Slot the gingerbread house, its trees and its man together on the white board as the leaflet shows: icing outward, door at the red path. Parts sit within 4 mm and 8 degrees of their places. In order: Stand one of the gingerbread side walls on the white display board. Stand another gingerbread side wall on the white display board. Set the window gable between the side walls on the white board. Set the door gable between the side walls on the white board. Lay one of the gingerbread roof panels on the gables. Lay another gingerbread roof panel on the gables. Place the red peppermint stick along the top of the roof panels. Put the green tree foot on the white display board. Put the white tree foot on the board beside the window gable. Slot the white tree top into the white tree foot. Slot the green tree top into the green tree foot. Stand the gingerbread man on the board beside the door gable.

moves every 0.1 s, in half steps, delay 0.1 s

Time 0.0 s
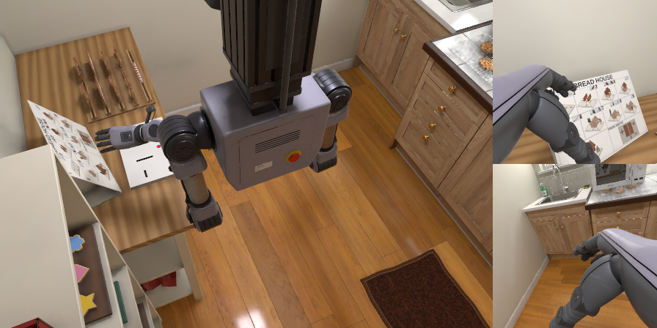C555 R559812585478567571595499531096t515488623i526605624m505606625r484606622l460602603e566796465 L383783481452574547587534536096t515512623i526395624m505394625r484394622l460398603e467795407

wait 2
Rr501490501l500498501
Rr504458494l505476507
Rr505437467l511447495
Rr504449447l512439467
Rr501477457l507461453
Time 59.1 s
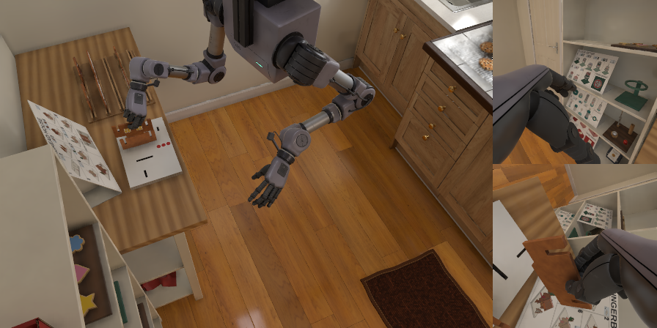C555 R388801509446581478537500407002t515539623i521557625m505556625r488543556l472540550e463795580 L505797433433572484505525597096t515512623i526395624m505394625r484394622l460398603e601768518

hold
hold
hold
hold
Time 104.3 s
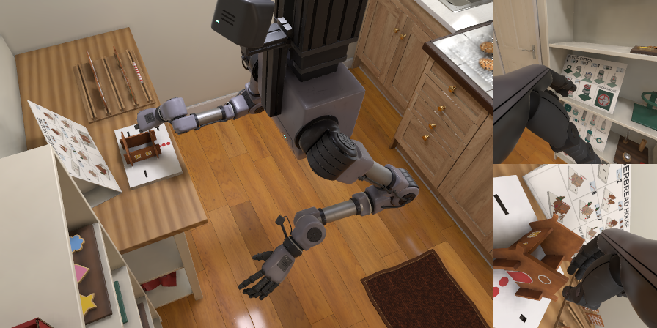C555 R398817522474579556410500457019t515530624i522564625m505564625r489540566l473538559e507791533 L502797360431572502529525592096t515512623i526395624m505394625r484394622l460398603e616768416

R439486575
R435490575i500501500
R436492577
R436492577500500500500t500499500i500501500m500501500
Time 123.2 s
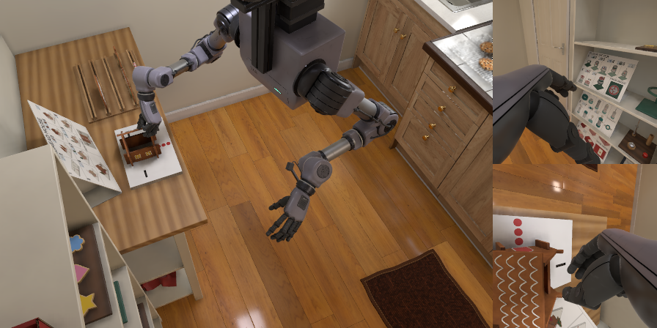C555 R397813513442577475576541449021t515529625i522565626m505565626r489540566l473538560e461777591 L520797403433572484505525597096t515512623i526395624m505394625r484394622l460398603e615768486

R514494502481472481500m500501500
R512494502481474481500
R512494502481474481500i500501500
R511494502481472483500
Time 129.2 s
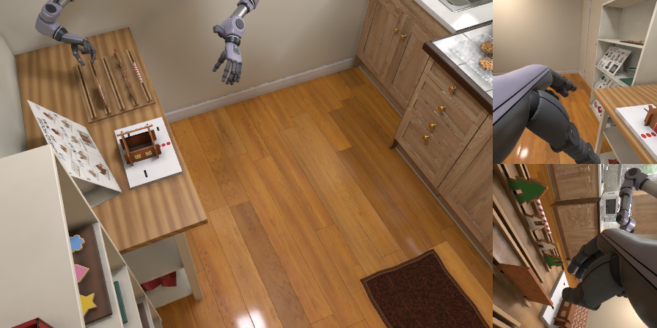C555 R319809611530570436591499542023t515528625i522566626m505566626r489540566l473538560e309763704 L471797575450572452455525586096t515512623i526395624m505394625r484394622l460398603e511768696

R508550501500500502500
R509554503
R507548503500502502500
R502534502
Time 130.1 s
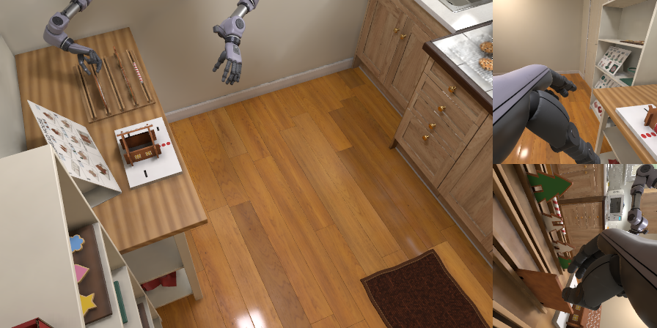C555 R321824612529571436591500541023t515528625i522566626m505566626r489540566l473538560e318773702 L471797575450572452455525586096t515512623i526395624m505394625r484394622l460398603e511768696

R500516500
R500530500t500502500i500497500m500498500
R500540502t501505499i500497499m500498499
R500544502500500502500t501510498i500495499m500495499r500500498l500500498
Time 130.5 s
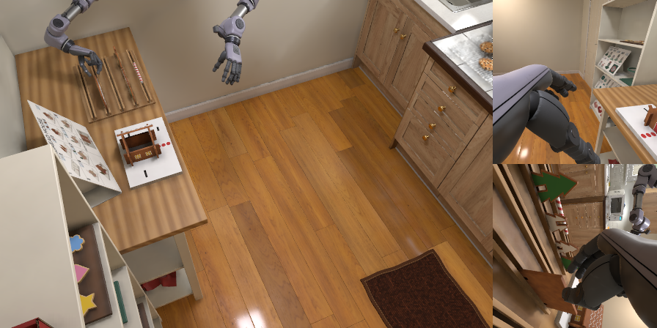C555 R321827612529571436591500541023t515528625i522566626m505566626r489540566l473538560e320775701 L471797576450572452455525586096t515512623i526395624m505394625r484394622l460398603e511768696

R498540500t500502500i500498500m500497500r500499500l500500499
R498532498t500503500i500498500m500498500r500500499
R500516500t499497501i500500501r500500501l500500501
hold
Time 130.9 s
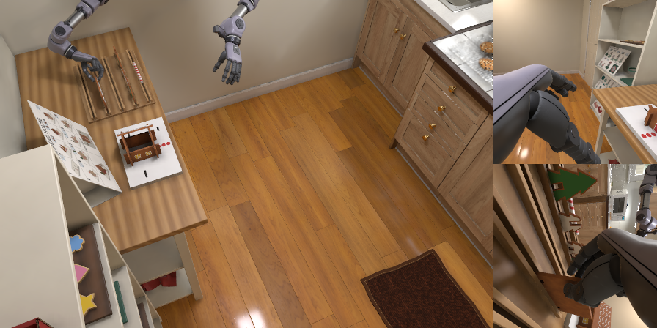C555 R321836612529571436591500541013t515534624i522562625m505562625r489540565l473538558e324779697 L471797575450572452455525586096t515512623i526395624m505394625r484394622l460398603e511768696

Rt500498500
Ri500500499
hold
hold
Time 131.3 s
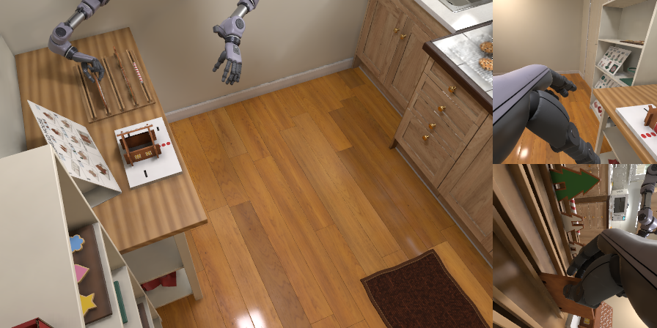C555 R321836612529571436591500541014t515532624i522561625m505561625r489540566l473538559e324779698 L471797575450572452455525586096t515512623i526395624m505394625r484394622l460398603e511768696

hold
R500500498
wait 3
Rt500503500i500498500m500497500
Rt500504500i500497500m500496500
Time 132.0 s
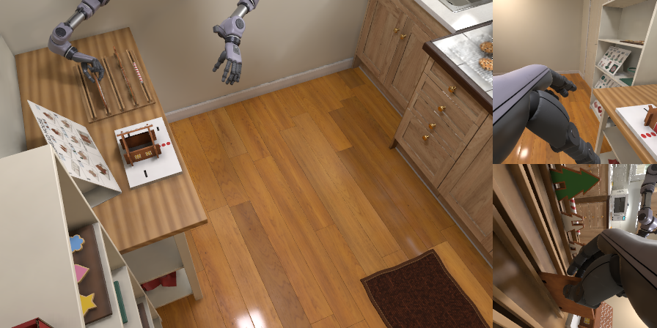C555 R321836612529571436591500541015t515532624i522562625m505561625r489540566l473538559e324779697 L471797576450572452455525586096t515512623i526395624m505394625r484394622l460398603e511768696

Rt500504500i500497500m500496500
Rt500504500i500496500m500496500
Rt500504500i500496500m500496500
Rt500504500i500496500m500495500
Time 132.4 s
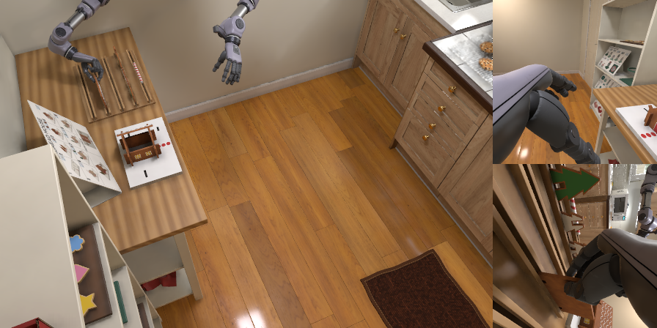C555 R321836612529571436591500541006t515536624i521558625m505557625r489540566l473538559e324779697 L471797576450572452455525586096t515512623i526395624m505394625r484394622l460398603e511768696

Rt500499500i500496500m500501500
Rt501508497i500497499m500497498
Rt503523490i499491496m500490494r500500498l500500498
Rt505536481i499484492m500483490r500500497
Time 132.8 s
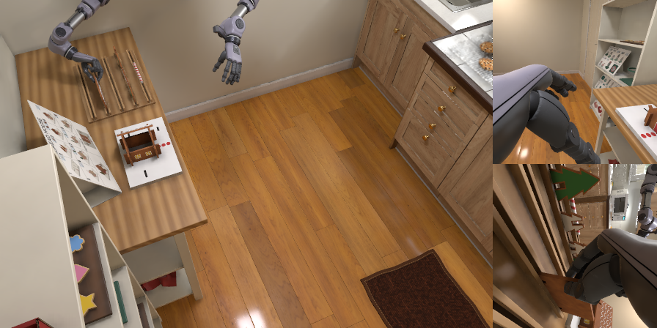C555 R321836612529571436591500541004t515537624i521556625m505556625r489540566l473538559e324779697 L471797576450572452455525586096t515512623i526395624m505394625r484394622l460398603e511768696

Rt505538479i499482491m500482490l500500497
R500500500t505536480m500482490r500500497
Rt506536480r500500497l500500498
Rl500500498
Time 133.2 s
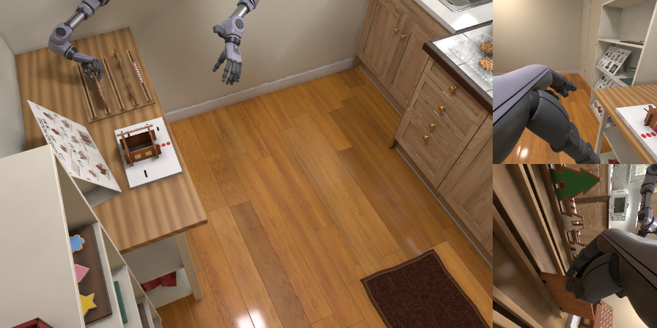C555 R321836612529571436591500541001t514539623i521555625m505555625r489540562l473538556e324779697 L471797576450572452455525586096t515512623i526395624m505394625r484394622l460398603e511768696

Rr500500497l500500498
R500500500
R500492500r500501497l500501498
R500474500
R506456497
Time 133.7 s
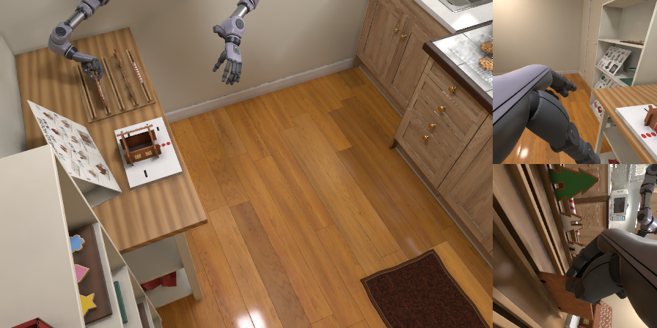C555 R321835612529571436591500541001t514539623i521555625m505555625r488541558l473538553e324779698 L472797575450572452455525586096t515512623i526395624m505394625r484394622l460398603e511768696

R517444493499504496500m500481489r500501499l500501498
R540442481500510488500
R564450471503516481500
R577458465503520479500i498481491r500501499l500501499
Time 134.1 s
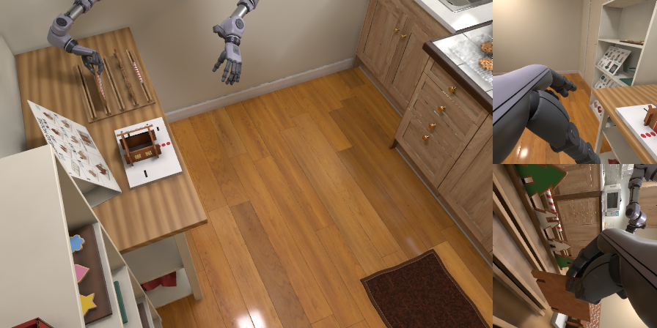C555 R327823609529570435593495536001t515540623i521555625m505555625r488542557l472539551e321775702 L471797576450572452455525586096t515512623i526395624m505394625r484394622l460398603e511768696

R583458464502522477500
R581460464501522480500
R583458462500522478500
R583458464502520477500
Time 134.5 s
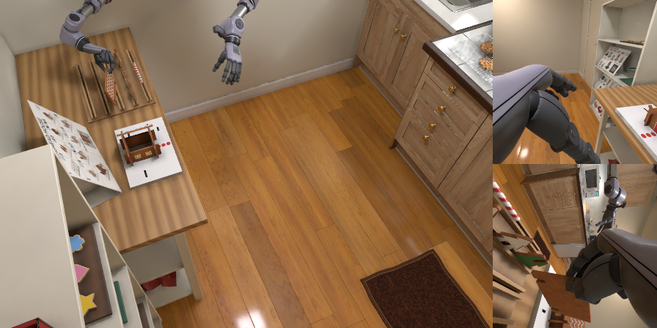C555 R345814601528567432596480520001t515540623i521555625m505555625r488543556l472540550e328780703 L471797575450572452455525586096t515512623i526395624m505394625r484394622l460398603e511768696

R583458462502522477500
R581458462501522480500
R581458464501522480500
R579460465503520479500
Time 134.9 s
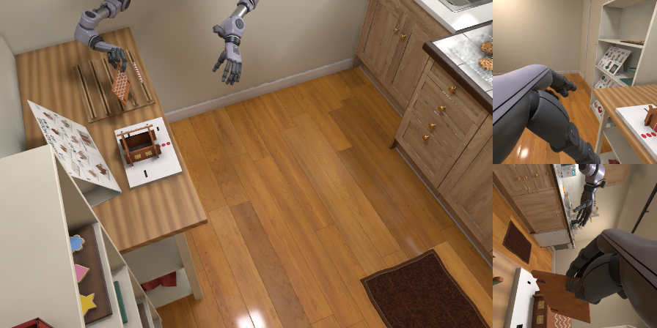C555 R363805592528564428593464504001t515540623i521555625m505555625r488543556l472540550e344789701 L471797576450572452455525585096t515512623i526395624m505394625r484394622l460398603e511768696

R573462466503518479500
R560468472501516484500
R543478481500512490500
R525488490499506494500
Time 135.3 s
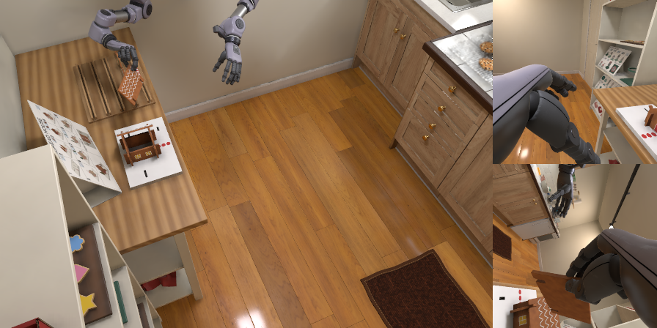C555 R378797585526562426587452491000t515540623i521555625m505555625r488543556l472540550e370795694 L472797575450572452455526585096t515512623i526395624m505394625r484394622l460398603e511768696

hold
hold
R500500500500500500500
hold
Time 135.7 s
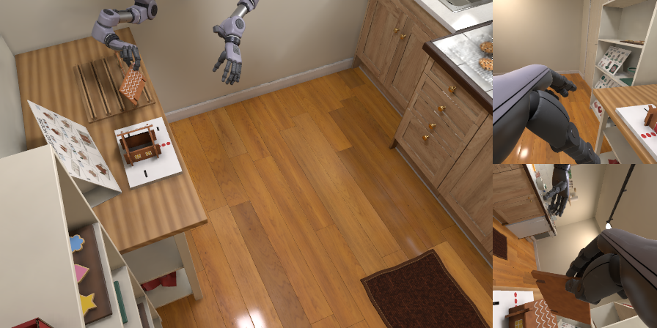C555 R380796585526561425586450489000t515540623i521555625m505555625r488543556l472540550e377796692 L471797576450572452455525586096t515512623i526395624m505394625r484394622l460398603e511768696

hold
B500502499
B501506495
Rt507535481 B503512490
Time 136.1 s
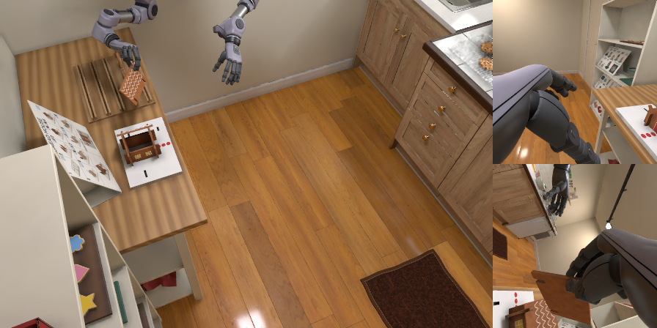C555 R380796584526561425586450489000t515540623i521555625m505555625r488543556l472540550e377796692 L472798575450572452455525586096t515512623i526395624m505394625r484394622l460398603e512768696

B504518485
B505524480
B507530475
B508535471
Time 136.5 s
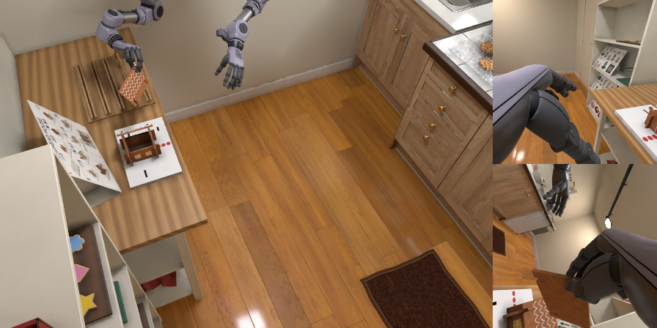C555 R383796582522561424585450484000t516540623i521556625m505554625r488543556l472540550e384796690 L474798568448572455460525588096t515512623i526395624m505394625r484394622l460398603e519768688

B509540467
B511546462
B512550458
B513555454
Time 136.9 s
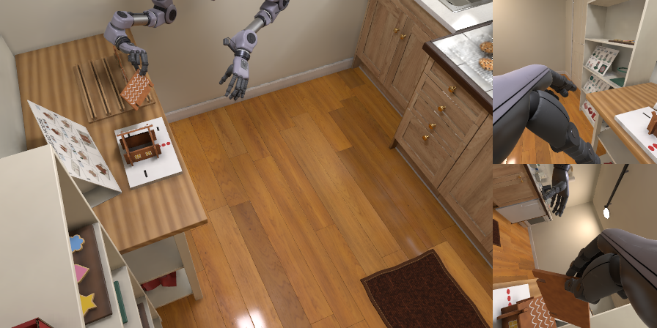C555 R389796576514561422583450475000t516540623i521556625m505554625r488543556l472540550e401796684 L478798553443572461469525592096t515512623i526395624m505394625r484394622l460398603e534768669

B514558451
B515560449
B516564446
Rt504534481i498480490 B517565446
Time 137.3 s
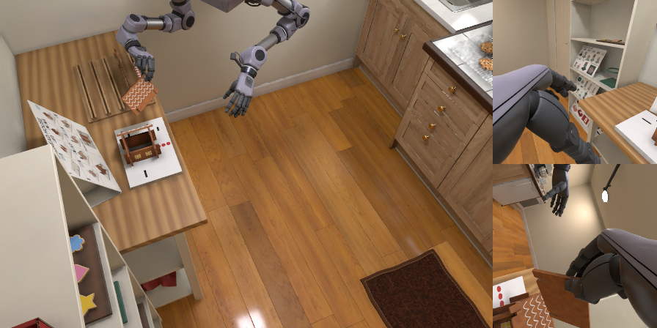C555 R396796567502561421578450463000t516540623i521556625m505554625r488543556l472540550e424796672 L481797530438572470484526595096t515512623i526395624m505394625r484394622l460398603e554768637

B518568443
B517568443
B517569441
B518569441
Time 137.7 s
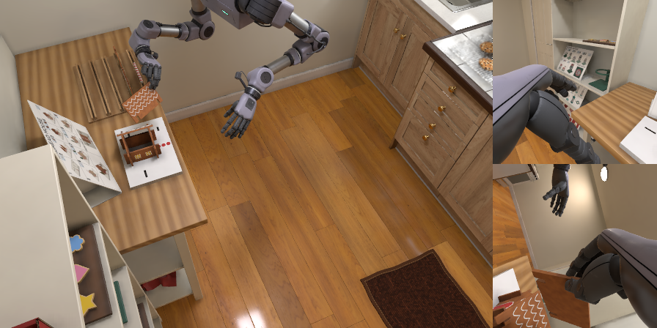C555 R403796555488561422571450450000t516540623i521556625m505554625r488543556l472540550e448796654 L479798504433572481501525597096t515512623i526395624m505394625r484394622l460398603e570768597

B518569442
B517568444
B516565445
B517565445
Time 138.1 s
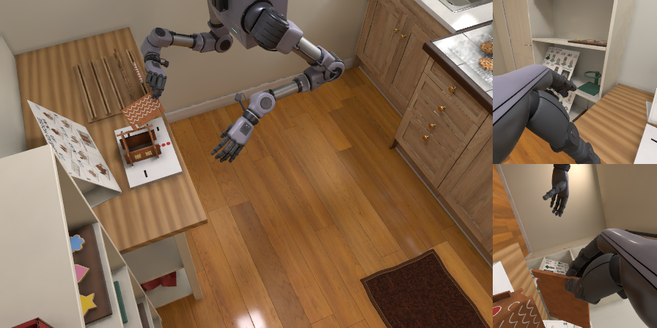C555 R407796543474561425561450438000t516540623i521556625m505554625r488543556l472540550e469796632 L473798479431572494518525595096t515512623i526395624m505394625r484394622l460398603e579768554

B516563447
B515560450
B514556452
B512552456
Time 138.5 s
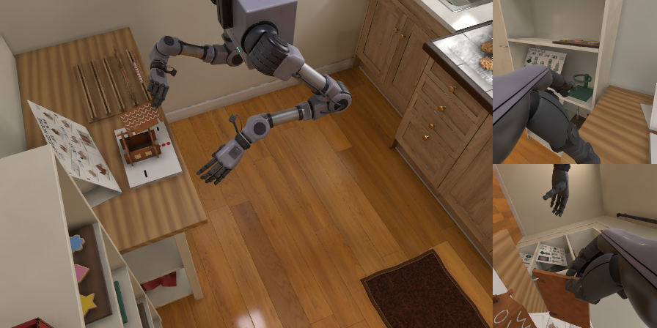C555 R409796530463561430550450429000t516540623i521556625m505554625r488543556l472540550e485796608 L464797456431572505533526591096t515512623i526395624m505394625r484394622l460398603e580768513

B511549459
B510543465
B509537469
B507532473
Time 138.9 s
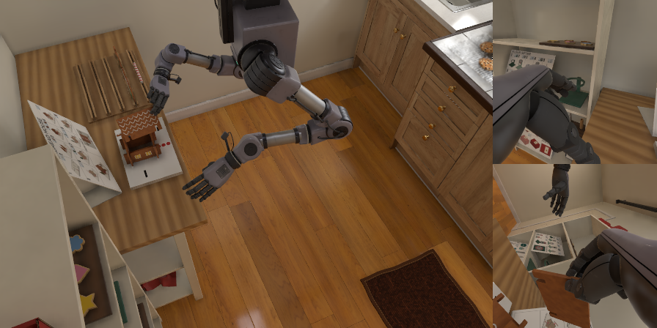C555 R409796521454561435541450424000t516540623i521556625m505554625r488543556l472540550e494796588 L455797441432572513544525586096t515512623i526395624m505394625r484394622l460398603e577768482

B506527477
B505521482
B503515487
B502509493
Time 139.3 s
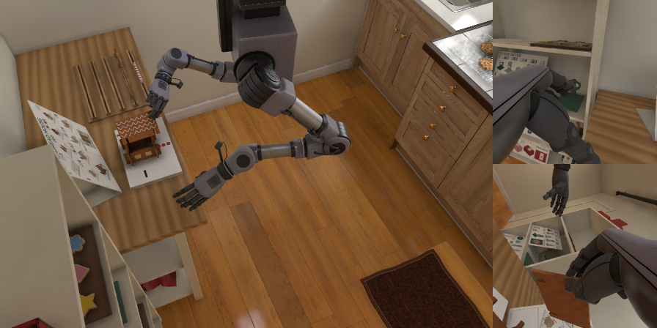C555 R408796517450561439536450421000t516540623i521556625m505554625r488543556l472540550e498796576 L449797434433572517549525583096t515512623i526395624m505394625r484394622l460398603e573768464

hold
hold
hold
Rt504534482i498479489
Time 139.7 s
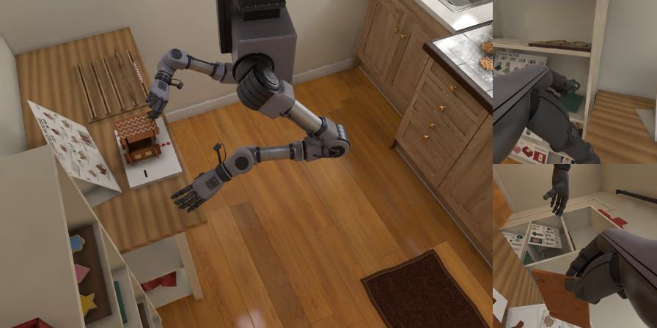C555 R408796516450561439535450421000t516540623i521556625m505554625r488543556l472540550e499796574 L448797433433572518550525583096t515512623i526395624m505394625r484394622l460398603e572768461

hold
hold
R495500505499498504500
R487502510499494508500
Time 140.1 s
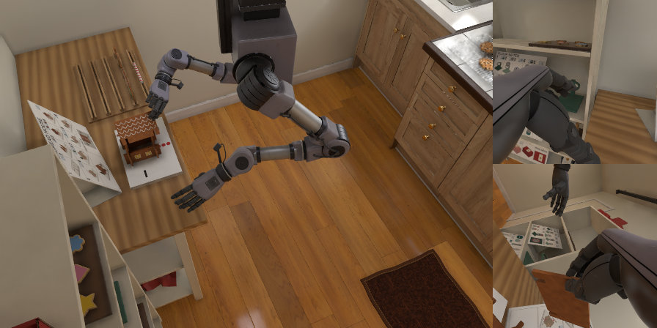C555 R408796516450561439536450421000t515540623i521556625m505554625r488543556l472540550e499796574 L448797433433572518550525583096t515512623i526395624m505394625r484394622l460398603e572768461

R482512515498492512500
R481524517498490514500
R486542512498494511500
R495556505
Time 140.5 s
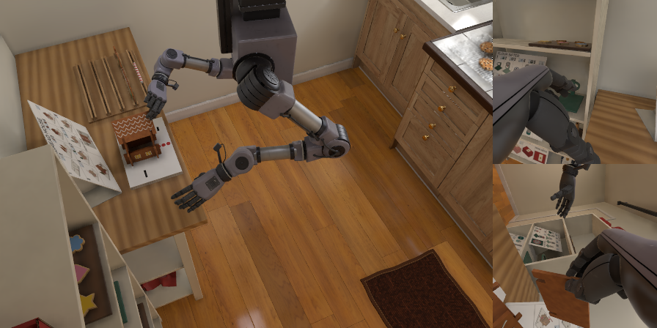C555 R404800519448556435545453424000t515540623i521556625m505554625r488543556l472540550e494795583 L448797433433572518550525583096t515512623i526395624m505394625r484394622l460398603e572768461

R500562500
R500558500
R500544500
R502530500
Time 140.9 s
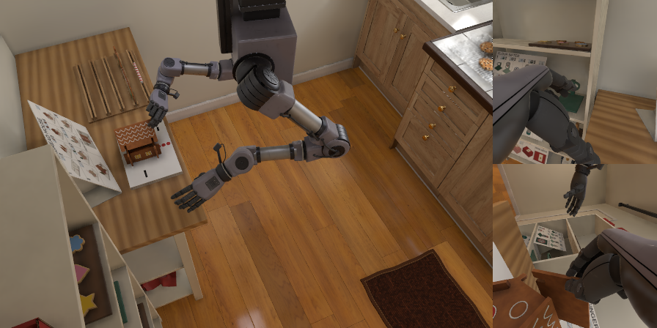C555 R404813519448555434545453424000t515540623i521556625m505554625r488543556l472540550e495795584 L448797433433572518550525583096t515512623i526395624m505394625r484394622l460398603e572768461

R500516502
R500504502
hold
hold
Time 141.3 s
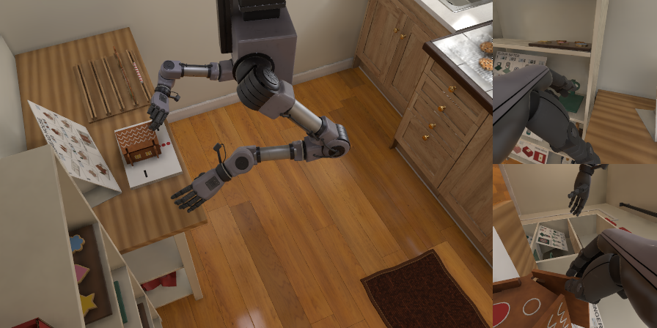C555 R404816520448555435545453424000t515540623i521556625m505554625r488543556l472540550e495795583 L448797433433572518550525583096t515512623i526395624m505394625r484394622l460398603e572768461

R501506494502500500500
R502516489
R504520487
R505518491
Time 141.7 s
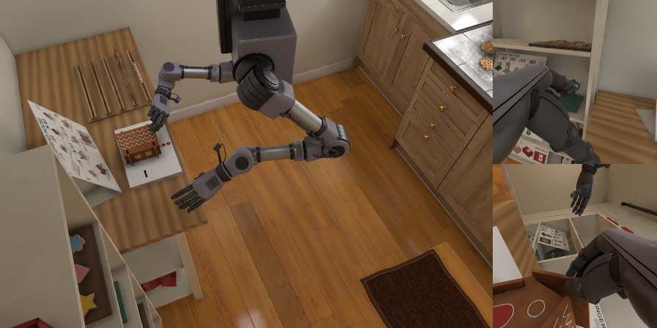C555 R405818518448556435545453424000t515540623i521556625m505554625r488543556l472540550e495795581 L448797433433572518550525583096t515512623i526395624m505394625r484394622l460398603e572768461

R503512495498500498500t503533482
R500510500496500499500
R498508502493500497500
R498504502491500497500
